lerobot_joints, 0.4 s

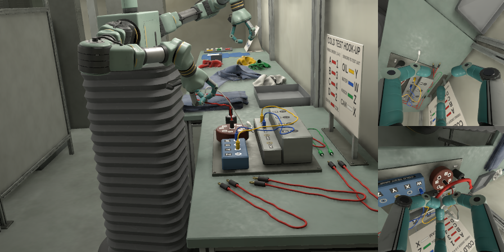R joints 69 81 -78 135 109 -59 -4, 366 -232 225, 22 57 -79, 28 74 61, 8, tips 0 -10 129, 12 5 133, -12 5 133. L joints 107 56 -85 115 134 -121 -10, 476 292 371, 26 4 -97, 33 94 13, 44, tips 0 30 133, 26 -15 132, -26 -15 133. Torso joints 455. Base. Camera 653 -1609 561, -24 92 -29, 97 23 -8
{"right_j1.pos": 69.3, "right_j2.pos": 80.9, "right_j3.pos": -78.0, "right_j4.pos": 135.0, "right_j5.pos": 109.1, "right_j6.pos": -58.6, "right_j7.pos": -4.0, "right_grip.pos": 6, "right_thumb_x.pos": 0.0, "right_thumb_y.pos": -10.4, "right_thumb_z.pos": 128.9, "right_index_x.pos": 12.2, "right_index_y.pos": 4.6, "right_index_z.pos": 132.6, "right_middle_x.pos": -12.3, "right_middle_y.pos": 4.7, "right_middle_z.pos": 132.6, "left_j1.pos": 107.0, "left_j2.pos": 56.4, "left_j3.pos": -84.9, "left_j4.pos": 115.3, "left_j5.pos": 134.0, "left_j6.pos": -120.8, "left_j7.pos": -10.1, "left_grip.pos": 31, "left_thumb_x.pos": 0.0, "left_thumb_y.pos": 30.1, "left_thumb_z.pos": 132.5, "left_index_x.pos": 25.7, "left_index_y.pos": -14.8, "left_index_z.pos": 132.4, "left_middle_x.pos": -25.8, "left_middle_y.pos": -15.0, "left_middle_z.pos": 132.6, "t1.pos": 455.0, "forward.pos": 0.0, "left.pos": 0.0, "turn_left.pos": 0.0}

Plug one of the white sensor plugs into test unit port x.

{"right_j1.pos": 75.1, "right_j2.pos": 75.8, "right_j3.pos": -81.7, "right_j4.pos": 138.7, "right_j5.pos": 103.6, "right_j6.pos": -59.9, "right_j7.pos": 8.1, "right_grip.pos": 0, "right_thumb_x.pos": 0.0, "right_thumb_y.pos": -5.7, "right_thumb_z.pos": 126.4, "right_index_x.pos": -2.1, "right_index_y.pos": -1.4, "right_index_z.pos": 122.2, "right_middle_x.pos": 2.0, "right_middle_y.pos": -1.2, "right_middle_z.pos": 122.2, "left_j1.pos": 107.1, "left_j2.pos": 56.4, "left_j3.pos": -84.9, "left_j4.pos": 115.1, "left_j5.pos": 134.1, "left_j6.pos": -120.9, "left_j7.pos": -10.2, "left_grip.pos": 31, "left_thumb_x.pos": 0.0, "left_thumb_y.pos": 30.8, "left_thumb_z.pos": 133.0, "left_index_x.pos": 25.8, "left_index_y.pos": -14.7, "left_index_z.pos": 132.3, "left_middle_x.pos": -26.0, "left_middle_y.pos": -14.7, "left_middle_z.pos": 132.5, "t1.pos": 454.1, "forward.pos": 0.0, "left.pos": 0.0, "turn_left.pos": 0.0}
